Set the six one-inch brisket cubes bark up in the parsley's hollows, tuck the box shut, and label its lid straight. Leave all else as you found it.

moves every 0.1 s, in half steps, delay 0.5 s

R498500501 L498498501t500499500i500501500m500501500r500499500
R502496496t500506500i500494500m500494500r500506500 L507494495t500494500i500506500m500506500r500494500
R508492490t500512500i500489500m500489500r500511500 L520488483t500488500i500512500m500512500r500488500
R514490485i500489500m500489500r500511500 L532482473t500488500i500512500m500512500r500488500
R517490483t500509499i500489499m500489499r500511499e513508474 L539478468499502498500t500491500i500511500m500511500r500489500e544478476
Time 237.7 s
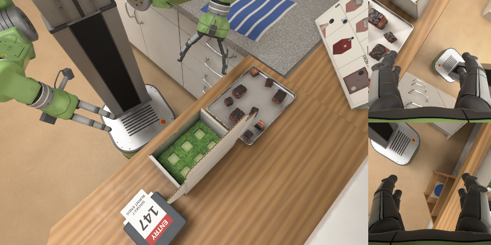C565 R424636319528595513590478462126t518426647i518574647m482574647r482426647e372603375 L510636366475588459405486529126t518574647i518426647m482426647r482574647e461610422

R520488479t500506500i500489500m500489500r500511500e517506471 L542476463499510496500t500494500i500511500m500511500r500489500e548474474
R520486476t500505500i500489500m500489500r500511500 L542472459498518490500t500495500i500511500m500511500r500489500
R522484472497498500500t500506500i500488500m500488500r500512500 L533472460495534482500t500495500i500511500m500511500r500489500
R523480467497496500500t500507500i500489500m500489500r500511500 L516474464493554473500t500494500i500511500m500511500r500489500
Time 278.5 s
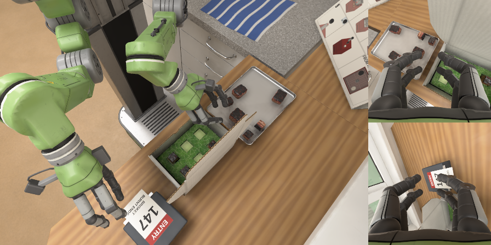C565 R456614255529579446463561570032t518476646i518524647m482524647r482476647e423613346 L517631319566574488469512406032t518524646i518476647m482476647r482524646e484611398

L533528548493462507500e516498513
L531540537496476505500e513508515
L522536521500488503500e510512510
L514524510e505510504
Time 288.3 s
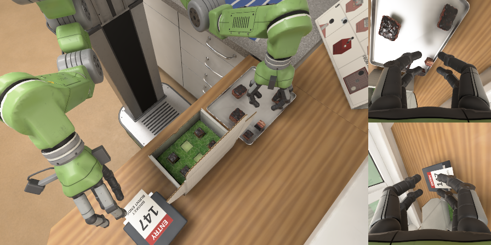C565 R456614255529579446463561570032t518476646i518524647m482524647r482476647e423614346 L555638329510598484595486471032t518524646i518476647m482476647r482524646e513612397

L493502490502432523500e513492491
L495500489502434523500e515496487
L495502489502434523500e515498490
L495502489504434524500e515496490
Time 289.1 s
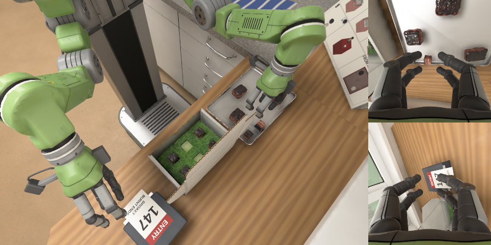C565 R456614255529579446463561570032t518476646i518524647m482524647r482476647e423614346 L552640325492598483575517564032t518524646i518476647m482476647r482524646e517609394

L504500485513434525500
L504502485513434525500
L504502488513436525500
L505500489512442524500
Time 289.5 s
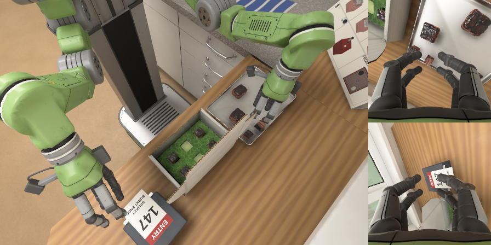C565 R456614255529579446463561570032t518476646i518524647m482524647r482476647e423614345 L551641322484597482533523592032t518524646i518476647m482476647r482524646e520609392

L506500491512448521500
L505500494508462514500
L503500498504476509500
L501500502501488504500
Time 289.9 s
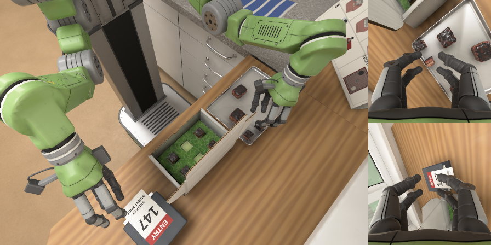C565 R456614255529579446463561570032t518476646i518524647m482524647r482476647e423614346 L551642318475595481483515597032t518524646i518476647m482476647r482524646e524609388

hold
hold
L493514500500490500500
L488530496500482500500
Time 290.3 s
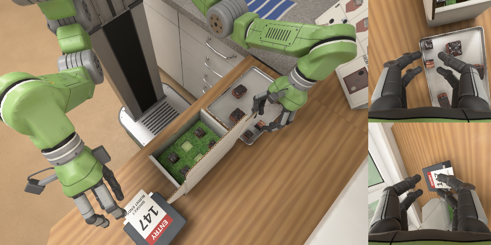C565 R456614255529579446463561570032t518476646i518524647m482524647r482476647e423614346 L552642315468592479448502585032t518524646i518476647m482476647r482524646e528610386

L488538496500484500500
L493534500500490500500
L497526502500494500500
L500518503
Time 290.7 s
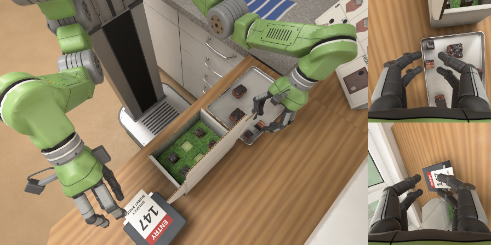C565 R456614255529579446463561570032t518476646i518524647m482524647r482476647e423614346 L553642315468592477443500582032t518524646i518476647m482476647r482524646e528611387

hold
L500502503
hold
hold
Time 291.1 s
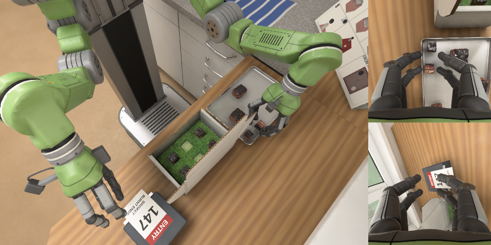C565 R456614255529579446463561570032t518476646i518524647m482524647r482476647e423614346 L551649314470592474435500576032t518524646i518476647m482476647r482524646e525617388

Lt500498500i500503500m500503500r500498500
Lt500496500i500505500m500505500r500495500
Lm500505500
Lt500496501i500504500m500505500r500495500
Lt500499500i500502499m500504499r500498499
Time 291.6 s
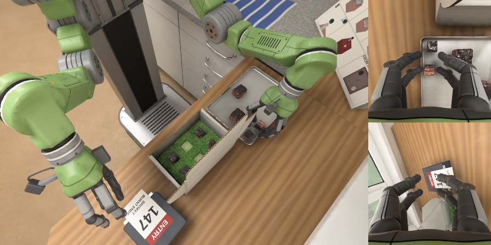C565 R456614255529579446463561570032t518476646i518524647m482524647r482476647e423614346 L551652314470592474434500575032t518524646i518476647m482476647r482524646e525618389

Li500503499m500505498r500498499
L501494504t500500499r500498499
L509474513
L519452523499502498500
L522444528499512491500
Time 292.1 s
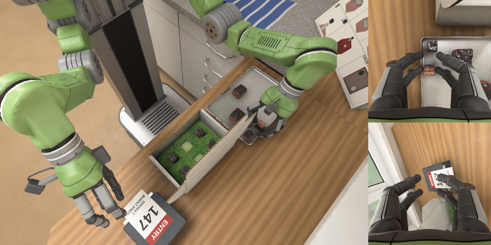C565 R456614255529579446463561570032t518476646i518524647m482524647r482476647e423614346 L551652314470592474434500575023t518520646i518481647m482479647r482520646e525618389

L518454529497526485500
Re502502499 L511468526497538478500e493470507
L504480524495548472500
L498490521493556466500
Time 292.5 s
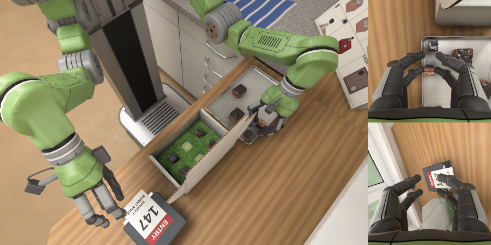C565 R456614255529579446463561570032t518476646i518524647m482524647r482476647e423614346 L552650315470592474434500575020t518519646i518483646m482481646r482519646e525617389

L492500520494562463500
L493502517494564463500
L495504518495564462500
L497504519495564462500
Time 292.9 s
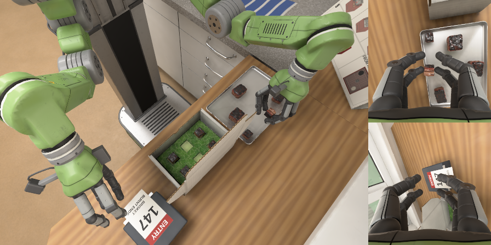C565 R456614255529579446463561570032t518476646i518524647m482524647r482476647e423614345 L556641320476594476447508585020t518519646i518484646m482481646r482519646e526612390

L498504518497564461500
L500504517501564463500
L501504516504562463500
L501504516508562463500
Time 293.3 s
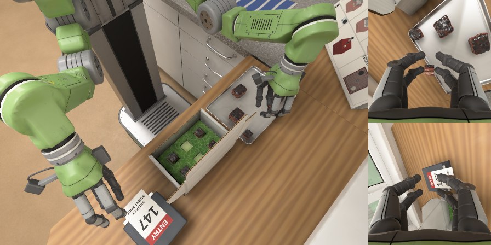C565 R455614255529579446463561570032t518476646i518524647m482524647r482476647e423614345 L555640324491597478491521597020t518519646i518484646m482481646r482519646e520613394

L503504515510564462500
L503502515512562462500
L506502515512562462500
L506502515512562462500
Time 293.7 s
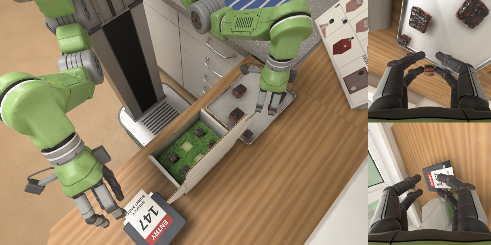C565 R456614255529579446463561570032t518476646i518524647m482524647r482476647e423614345 L556641327507597477541518589020t518519646i518484646m482481646r482519646e513617399

L508500514514562461500
L508500511516560460500
L507498510519560460500
L507498510521558461500
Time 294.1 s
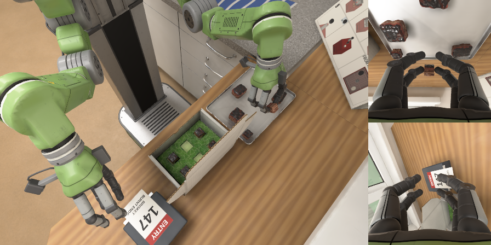C565 R456614255529579446463561570032t518476646i518524647m482524647r482476647e423614345 L557642330523594476579497562020t518519646i518484646m482481646r482519646e508620404

L506496508525556458500
L505494507526554457500
L505494507526554457500
L506494505526554457500
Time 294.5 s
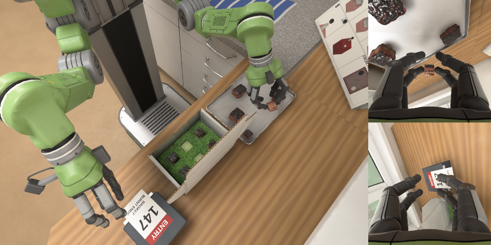C565 R456614255529579446463561570032t518476646i518524647m482524647r482476647e423614345 L559642332537588471592468520020t518519646i518484646m482481646r482519646e503623410

L503496505526554457500
L502494503528554456500
L502494503530552455500
L502492503531548454500
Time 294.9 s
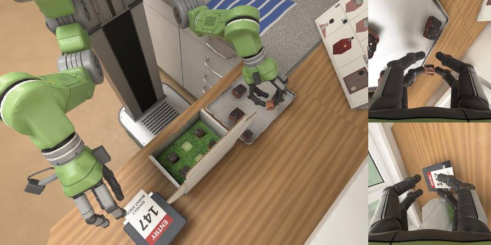C565 R456614255529579446463561570032t518476646i518524647m482524647r482476647e423614345 L561641333550581468578442476020t518519646i518484646m482481646r482519646e499626415

L500494503531546454500
L497494502533544453500
L494496502536544450500
L494494502536542450500
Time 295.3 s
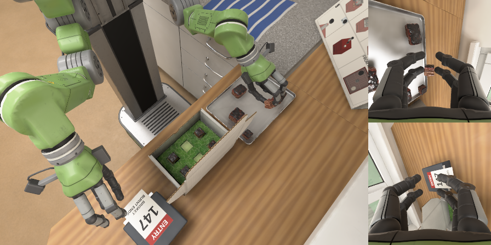C565 R456614255529579446463561570032t518476646i518524647m482524647r482476647e423614345 L562640334560570461541432439020t518519646i518484646m482481646r482519646e495628422

L494496502533542450500
L494500502532540451500
L492508503533538453500
L494524502527532462500
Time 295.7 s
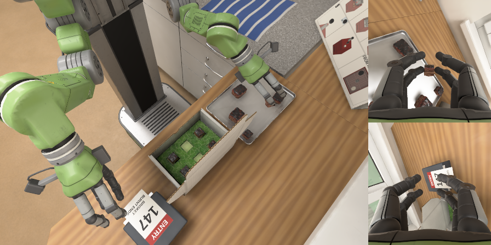C565 R456614255529579446463561570032t518476646i518524647m482524647r482476647e423614345 L562639334567559454494443418020t518519646i518484646m482481646r482519646e492629428

L495542503521526471500
L495554503511514485500
L493552507
L490534510499500498500
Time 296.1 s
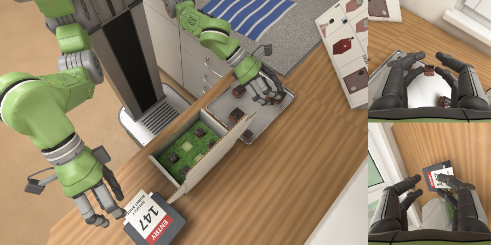C565 R456614255529579446463561570032t518476646i518524647m482524647r482476647e423614345 L561638333571546447453475416020t518519646i518484646m482481646r482519646e489631435

L486520515
L484512516
L485512513
L491508509
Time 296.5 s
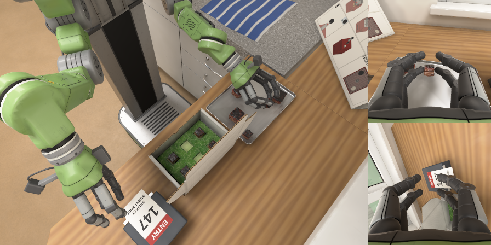C565 R456614255529579446463561570032t518476646i518524647m482524647r482476647e423614345 L560645333570540440435500424020t518519646i518484646m482481646r482519646e487632441

hold
hold
hold
Lt500501500i500498500m500501500r500499500
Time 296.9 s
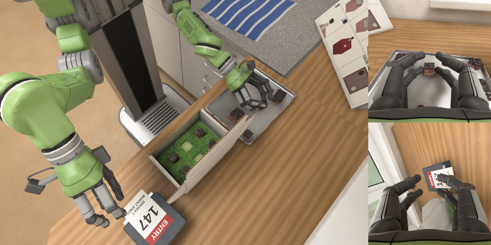C565 R456614255529579446463561570032t518476646i518524647m482524647r482476647e423614345 L558651335570539440435500424020t518519646i518484646m482481646r482519646e486633445

Lt500503500i500495500m500498500r500502500
Lt500505501i500493501m500496501r500504501
Li500494501m500495500r500504500
hold
L501496502501500502500m500498500
L503494500510500510500
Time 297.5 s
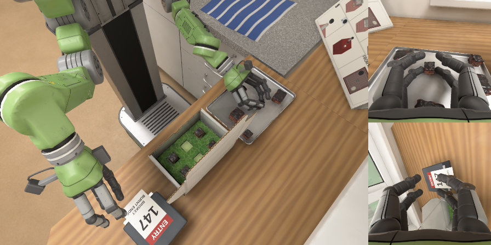C565 R456614255529579446463561570032t518476646i518524647m482524647r482476647e423614345 L556652336570539440435500424020t518519646i518483646m482481646r482519646e485633446

L505492497518500522500
L507492493522500528500
L507492493525500529500
L508492494525500529500
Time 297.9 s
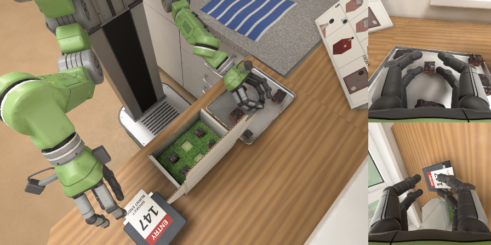C565 R456614255529579446463561570032t518476646i518524647m482524647r482476647e423614345 L557652336570539440435500424031t518524647i518477647m482477646r482523646e485633446

L507492495523500530500
L505494497519500523500
L502494499514500517500
L501496502509500509500
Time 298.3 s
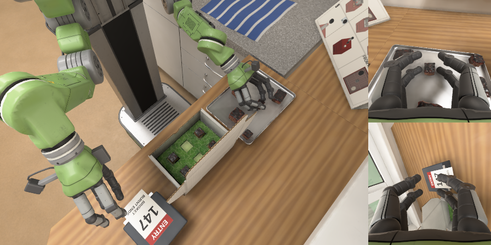C565 R456614255529579446463561570032t518476646i518524647m482524647r482476647e423614345 L558652336564553445435500424032t518524647i518476647m482476647r482524646e487631440

hold
hold
hold
Lt500495500i500505500m500505500r500496500
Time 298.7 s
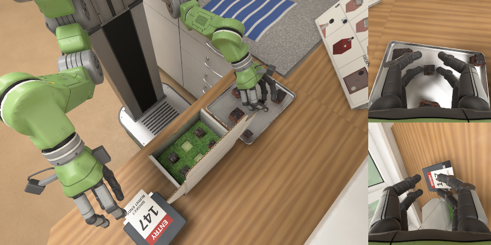C565 R456614255529579446463561570032t518476646i518524647m482524647r482476647e423614345 L559651334552573456435500424032t518524647i518476647m482476647r482524646e493626429

hold
Lt500495500i500505500m500505500r500496500
Lt500499500i500501500m500501500r500499500
Lt500496499i500505499m500506499r500495499
Lt500495498i500507497m500508497r500493498
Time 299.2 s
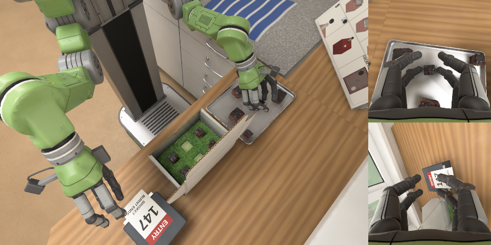C565 R456614255529579446463561570032t518476646i518524647m482524647r482476647e423614345 L559651334549576458435500424032t518524647i518476647m482476647r482524646e494625426

L500486503i500508498r500492498
L500460503t500496499m500507498
L489436495t500498500
L472424485500502500500t500504502i500494502m500500501r500498500
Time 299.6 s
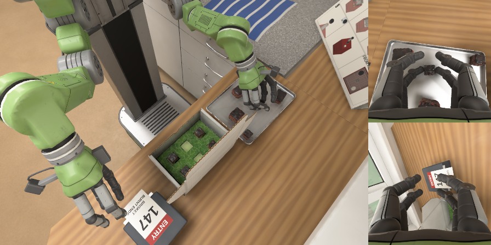C565 R456614255529579446463561570032t518476646i518524647m482524647r482476647e423614345 L559651334549576458435500424022t518519647i518481647m482480647r482520646e494625426

L449430472500504500500
L428446460498506501500m500501500
L415462452499506498500m500502500r500497500
L412468447499506498500m500503499
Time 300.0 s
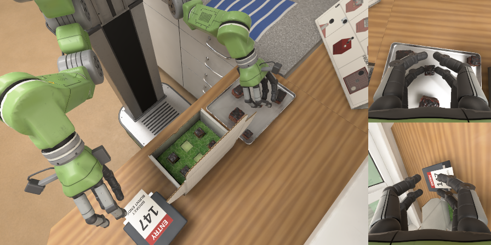C565 R456614255529579446463561570032t518476646i518524647m482524647r482476647e423614345 L559646334549576458435500424009t518513645i518489645m482482646r482519646e494624425

L411476445499508498500r500496500
L411482445497508500500m500504499
L411488445498508501500m500504499
L411494443498508501500r500496499
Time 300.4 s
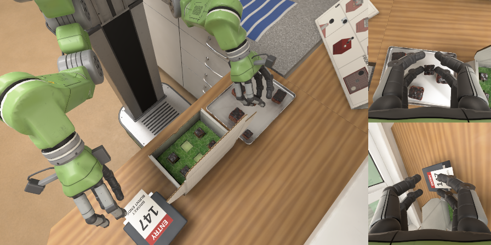C565 R456614255529579446463561570032t518476646i518524647m482524647r482476647e423614345 L547633327548576456433500426018t518517647i518483646m482480647r482519647e495620421

L411498443497508500500m500505499r500495499
L411504443497506500500r500495498
L417510441498506501500
L429522440498506501500m500506498r500495498
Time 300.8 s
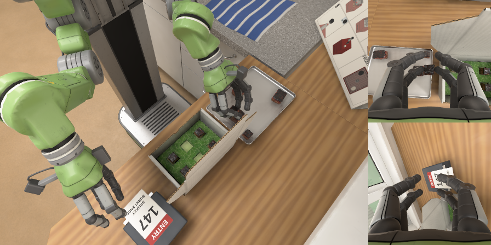C565 R456614255529579446463561570032t518476646i518524647m482524647r482476647e423614345 L528629316547575454429500429019t518518647i518483646m482481647r482519648e492617414

L452538448497506500500r500495498
L486552463
L508552480m500506498
L515538490r500494498
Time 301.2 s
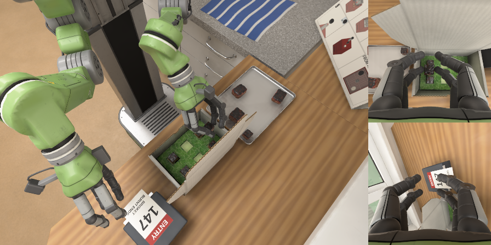C565 R455614255529579446463561570032t518476646i518524647m482524647r482476647e423614345 L509629303545575451426500432019t518518647i518483646m482481647r482519647e487615405

L510518498m500507498
hold
L501500504500502500500
Lr500493498
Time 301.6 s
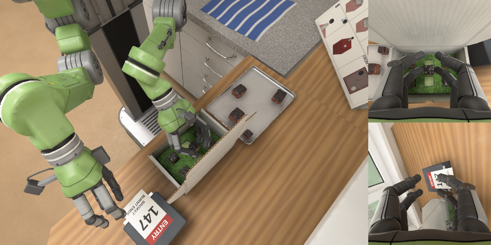C565 R455614254529579446463561570032t518476646i518524647m482524647r482476647e423614345 L501637293544574450425500434019t518518647i518483646m482481647r482519647e483615397

Lm500507498
L503502500
L508514494m500508498
L514526488
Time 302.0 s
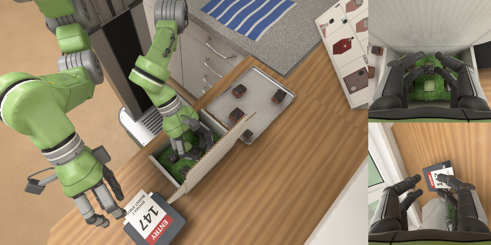C565 R456614255529579446463561570032t518476646i518524647m482524647r482476647e423614345 L503641291544574449424500435019t518518647i518483646m482481647r482519647e484616397

L515530490r500492497
L510528493m500508497
L504522499500500500500
L501516502
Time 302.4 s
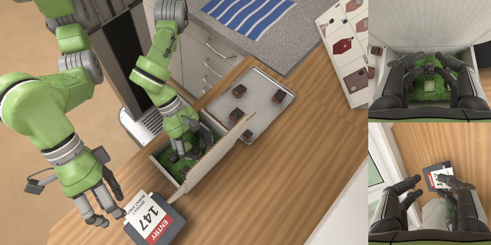C565 R455614255529579446463561570032t518476646i518524647m482524647r482476647e423614345 L503642291544574449424500435019t518518647i518483646m482481647r482519647e484616397

L500508503
Lr500491497
hold
Lm500509497
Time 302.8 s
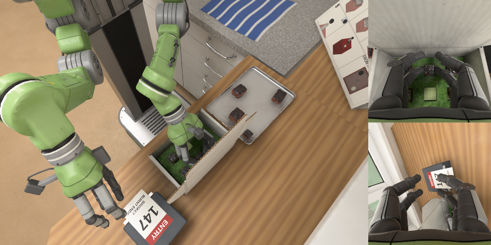C565 R456614255529579446463561570032t518476646i518524647m482524647r482476647e423614345 L506648289544574449424500435019t518518647i518483646m482482647r482518647e485618396

Lt500503500i500497500m500506497r500494498
Lt500506500i500493500m500501498r500499498
Lt500506500i500494500m500500498r500500498
Lm500500498r500501498
Lm500499499r500501499
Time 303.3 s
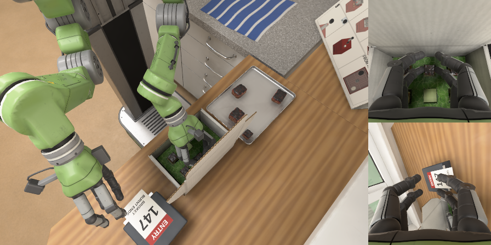C565 R455614255529579446463561570032t518476646i518524647m482524647r482476647e423614345 L506650289544574449424500435019t518518647i518483646m482482647r482518647e485618396

Lm500499500r500501500
Lm500498500r500502501
L501496504m500497501r500503501
L501490504m500497502
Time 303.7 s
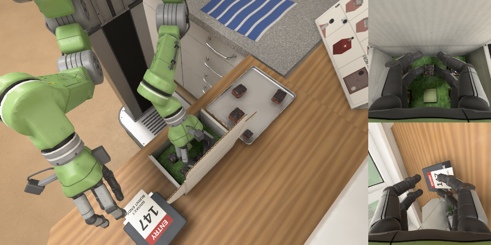C565 R455614255529579446463561570032t518476646i518524647m482524647r482476647e423614345 L506650289544574449424500435029t518523647i518478646m482481646r482519646e485618396

L497476507r500502501
L492458510
L480434521
L478418535
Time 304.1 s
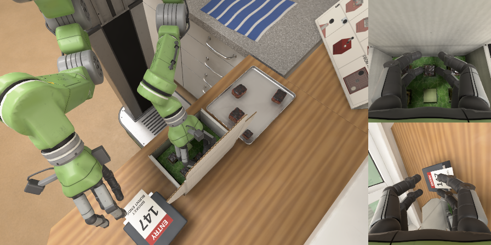C565 R455614255529579446463561570032t518476646i518524647m482524647r482476647e423614345 L506650289544574449424500435032t518524647i518476647m482479645r482521645e485618396

L502424552502492503500
L535442568506486508500
L566466573508482511500
L584484571510480510500
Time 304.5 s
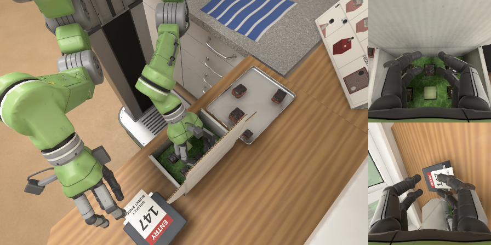C565 R456614255529579446463561570032t518476646i518524647m482524647r482476647e423614345 L505645289543574449424500435032t518524647i518476647m482476647r482524646e485617396

L592494570510478510500
L592496570510478510500
L594496571510478510500
L591494571510478510500
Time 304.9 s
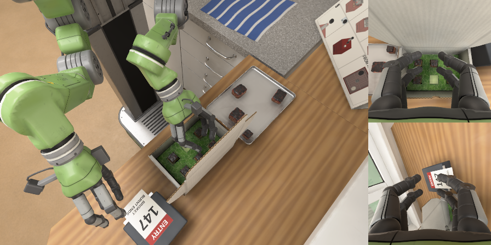C565 R455614255529579446463561570032t518476646i518524647m482524647r482476647e423614345 L505631299544576452427499432032t518524647i518476647m482476647r482524646e485614400

L593496567511476512500
L594502558511478512500
L584506536509480509500
L569510515505484507500
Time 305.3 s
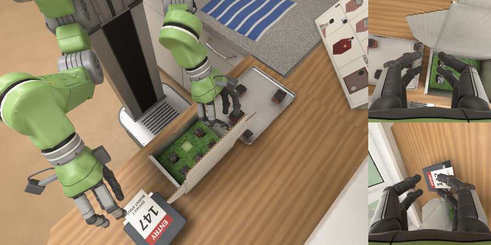C565 R456614255529579446463561570032t518476646i518524647m482524647r482476647e423614345 L524629313543582463437498422032t518524647i518476647m482476647r482524646e491612405

L556512503503482508500
L544512501500478510500
L528508502492466513500
L512508504485452518500
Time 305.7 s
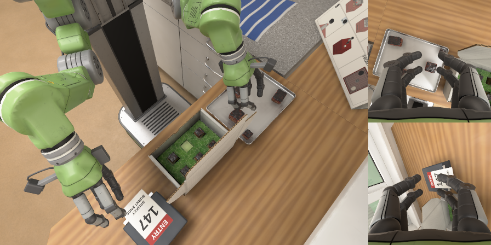C565 R455614255529579446463561570032t518476646i518524647m482524647r482476647e423614345 L543629327541588475450499413032t518524647i518476647m482476647r482524646e498610407

L505506507482440523500
L502506506480436524500
L500508507478434525500
L499510506478434525500
